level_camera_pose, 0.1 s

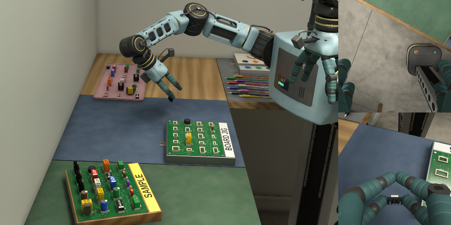R 46 638 1635, 64 74 22, 32 2 -95, 0, tips 19 -5 130, 19 8 131, -19 18 131, -19 -17 131. L 355 401 1083, 0 100 0, -44 0 90, 112, tips 19 66 131, 19 -66 131, -19 -66 131, -19 66 131. Base. Camera 755, 2 40 91, 100 -5 0
R511659659564574522532502405000t500500500i500500500m500500500r500500500 L589600521500600500456500590112t500500500i500500500m500500500r500500500 B500500500

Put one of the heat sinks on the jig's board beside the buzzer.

R514661645570571509512500401000t500502499i500497499m500496499r500505498
